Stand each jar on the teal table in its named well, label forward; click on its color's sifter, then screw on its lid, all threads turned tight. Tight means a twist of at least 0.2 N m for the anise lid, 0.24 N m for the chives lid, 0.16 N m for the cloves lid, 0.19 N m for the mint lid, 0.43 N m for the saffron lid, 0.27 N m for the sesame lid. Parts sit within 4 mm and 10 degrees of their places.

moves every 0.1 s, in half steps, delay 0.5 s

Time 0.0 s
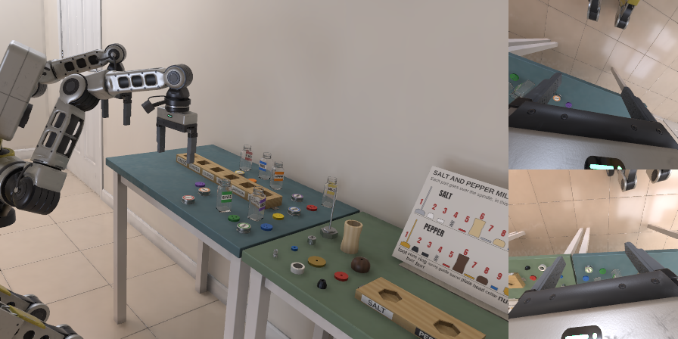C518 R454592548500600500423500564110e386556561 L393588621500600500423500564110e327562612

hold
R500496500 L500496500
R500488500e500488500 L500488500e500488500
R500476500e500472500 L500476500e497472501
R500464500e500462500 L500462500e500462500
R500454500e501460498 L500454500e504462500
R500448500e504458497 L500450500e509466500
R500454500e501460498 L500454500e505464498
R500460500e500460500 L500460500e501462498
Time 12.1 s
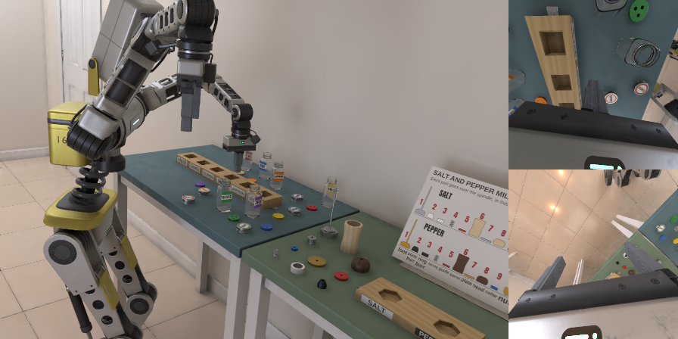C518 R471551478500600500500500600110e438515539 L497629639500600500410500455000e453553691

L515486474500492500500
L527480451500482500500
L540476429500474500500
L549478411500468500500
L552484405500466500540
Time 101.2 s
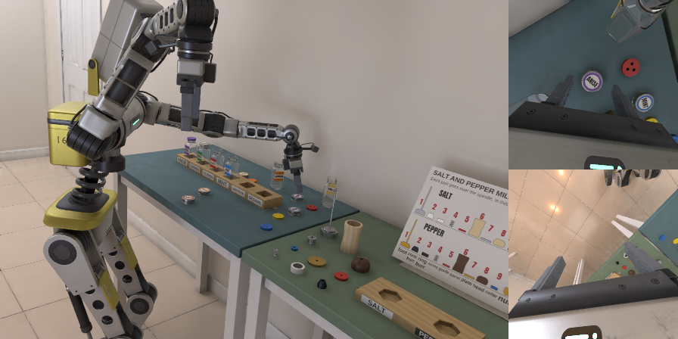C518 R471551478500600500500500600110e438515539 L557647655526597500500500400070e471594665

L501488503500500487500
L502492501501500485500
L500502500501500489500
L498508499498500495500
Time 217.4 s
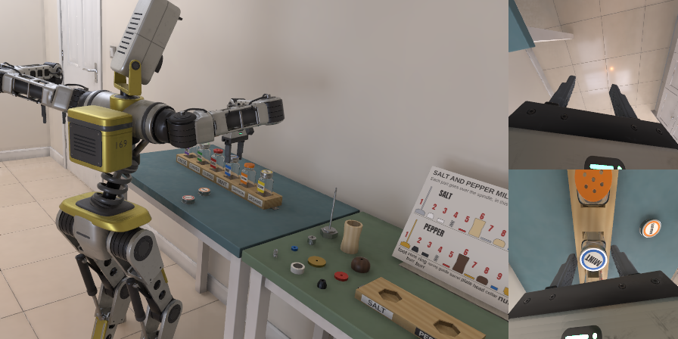C518 R492631679500600500440500420063e519565613 L301620717500600500404500471063e287566646

R451518442500410500500e511506479
R449538441500408500500
R447556440500408500500
R451566442500412500500
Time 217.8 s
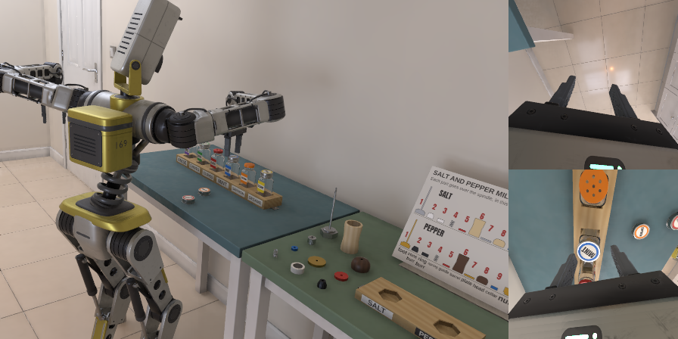C518 R489622675500600500457500410063e520561610 L301620717500600500404500471063e287566646

R458566450497424501500
R465558458497438501500
R474550471500456500500
R484540483500474500500e497514510
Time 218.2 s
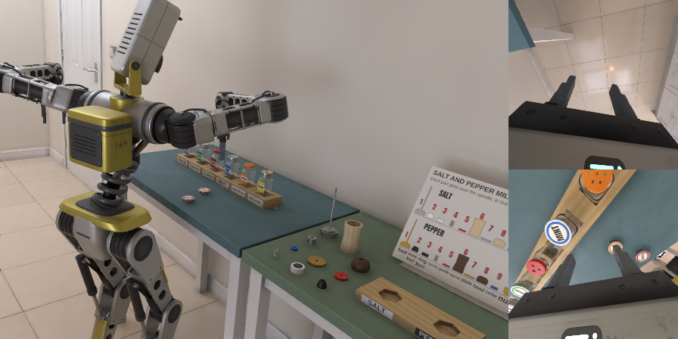C518 R478628662500600501524501403070e523564606 L301620717500600500404500471063e287566646

R493528492500488500500
R499518497500496500500
R501510498
R500504500
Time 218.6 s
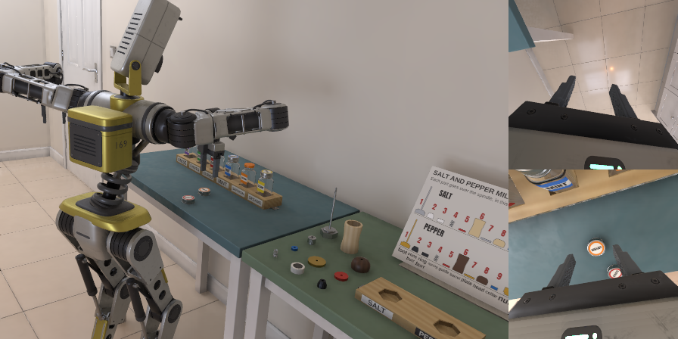C518 R469642652500600500571500429070e523571607 L301620717500600500404500471063e287566646

R500502500
R500502500
hold
hold
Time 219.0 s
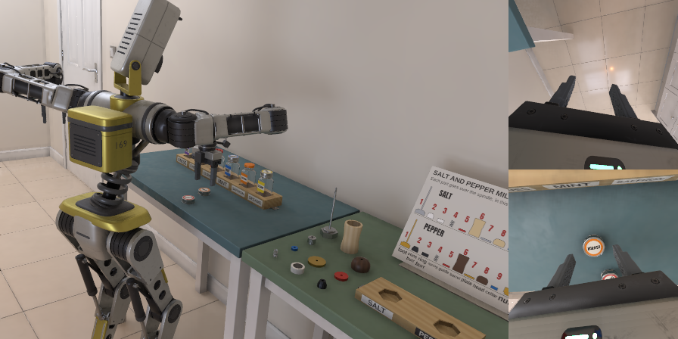C518 R468647650500600500577500436070e523573608 L301620717500600500404500471063e287566646

R500510500
R500522500
R500532500
R501538498500498500500
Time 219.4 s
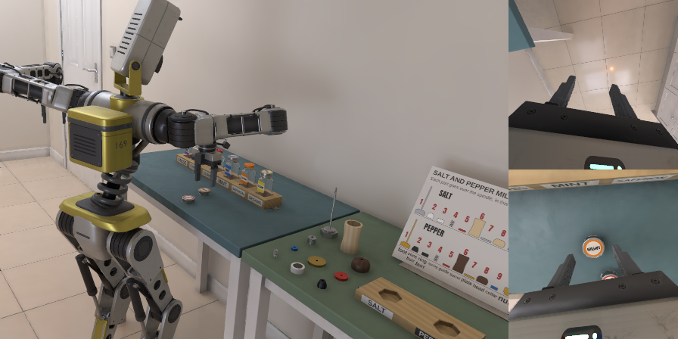C518 R468648650500600500577500436070e523573608 L301620717500600500404500471063e287566646

R501534498
R500524500
R500514500
R500504500
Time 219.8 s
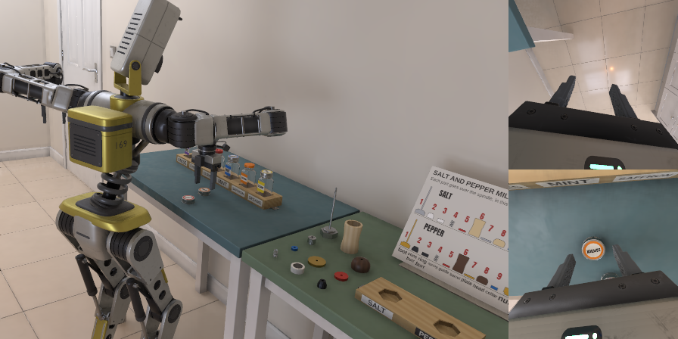C518 R468652650500600500577500436070e523576609 L301620717500600500404500471063e287566646

hold
R500498500500500500465
hold
R500500500
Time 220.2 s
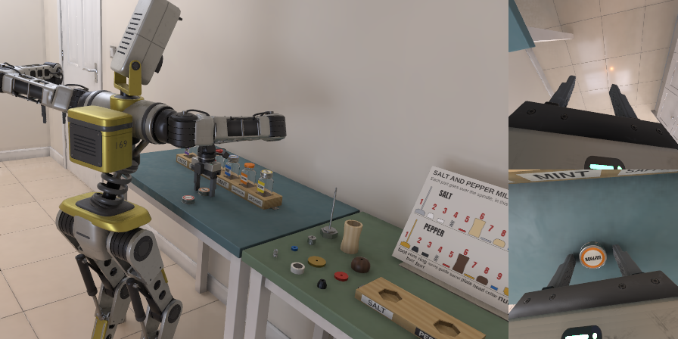C518 R468658650500600500577500436070e523579610 L301620717500600500404500471063e287566646

hold
hold
hold
R502486501500498500500
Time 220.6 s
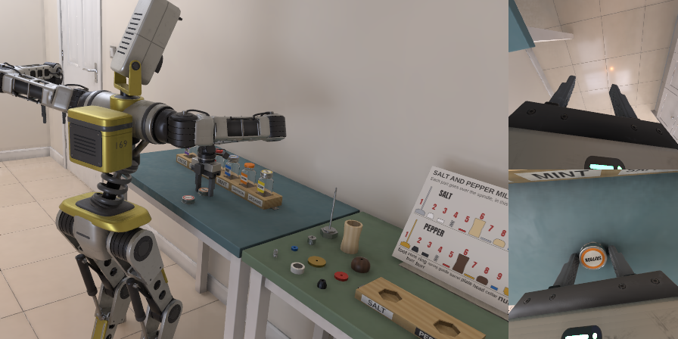C518 R468658650500600500577500436045e523579610 L301620717500600500404500471063e287566646

R504470502500494500500
R516452504499480497500
R531438509496462496500e503452486
R549424514492440494500e504448479
R563416518490420493500
R571414520487410491500
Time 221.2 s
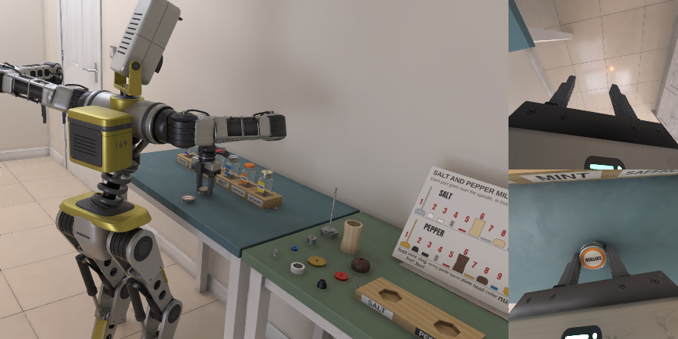C518 R468654650500600500578500438045e523577609 L301620717500600500404500471063e287566646

R575418520484406492500
R575430520483404494500
R575446520480404495500
R571466520479410496500e495484502
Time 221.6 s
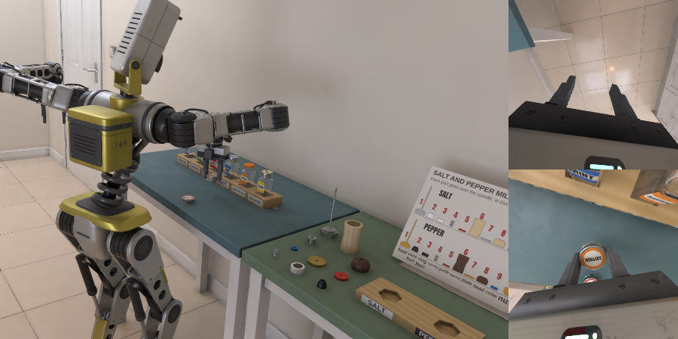C518 R478638653505600496597494477045e524567604 L301620717500600500404500471063e287566646

R562482520479420498500
R546498514483440498500
R532510507489458499500
R518514505494476499500
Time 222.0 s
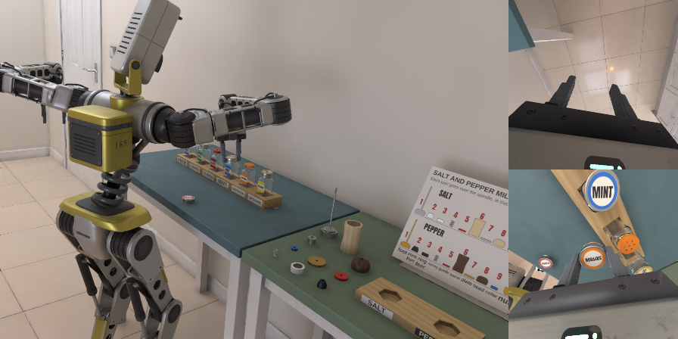C518 R495623657515598491587491548045e524562601 L301620717500600500404500471063e287566646

R510514503498490499500
R504510502500496500500
R500506500500498500500
R500504500
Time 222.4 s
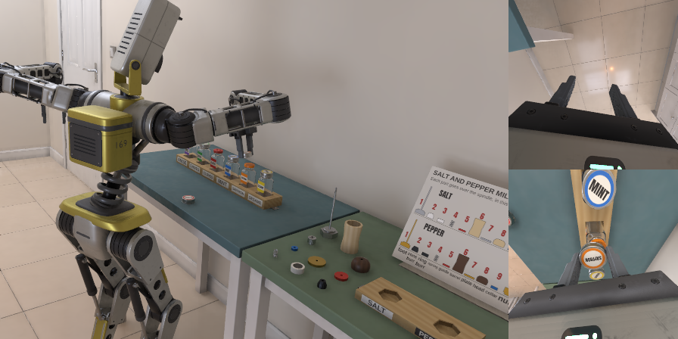C518 R506621660521597487555499583045e524561602 L301620717500600500404500471063e287566646

hold
R500502500
hold
hold
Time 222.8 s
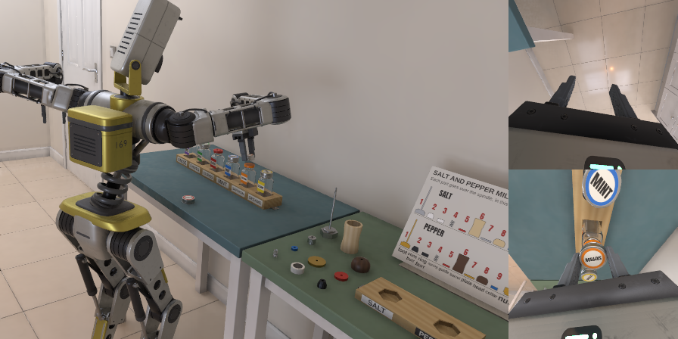C518 R507623661522597487551500586045e524562602 L301620717500600500404500471063e287566646

hold
R498508499
R498516499
R498516499
R501510498
R507506495
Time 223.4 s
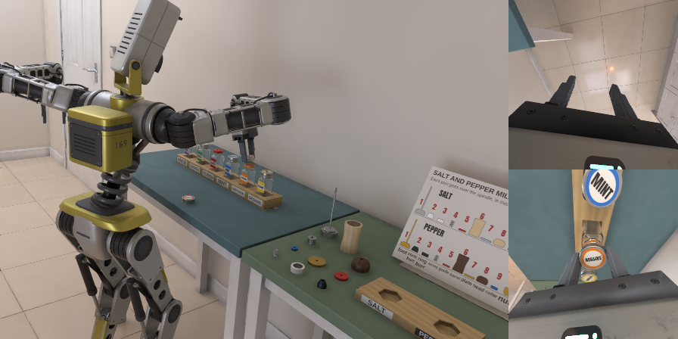C518 R507624661522597487551500586045e524563602 L301620717500600500404500471063e287566646

R513502493501500503500
R511502496509500513500
R504504500514500525500
R500506500517500529500
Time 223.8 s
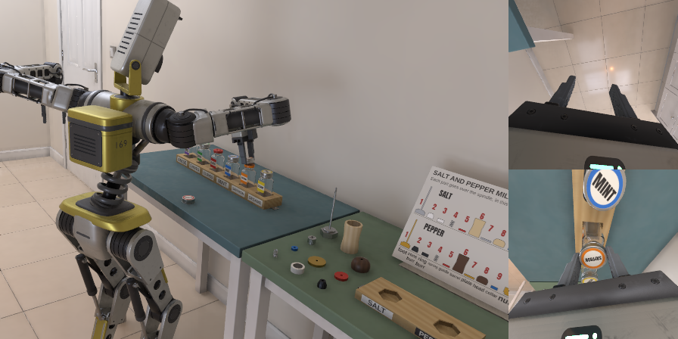C518 R507627661522597487551500586045e524564603 L301620717500600500404500471063e287566646

R497506501516500526500
R497506501510500516500
R497504501504500506500
hold
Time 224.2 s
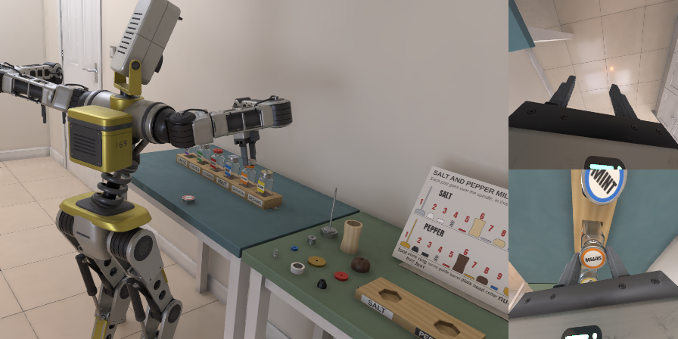C518 R509627660515598491551500586045e526566596 L301620717500600500404500471063e287566646

R500502500
hold
hold
R500506500
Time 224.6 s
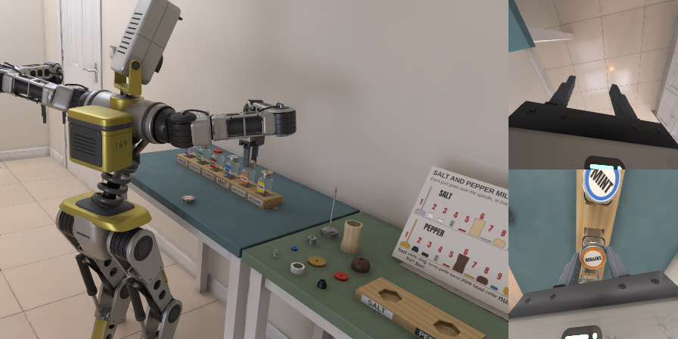C518 R508629660500600500551500586045e528569590 L301620717500600500404500471063e287566646

R500510500500504500500
R500508500500528500500
R500504500500554500500
R500504500499578502500e499496502
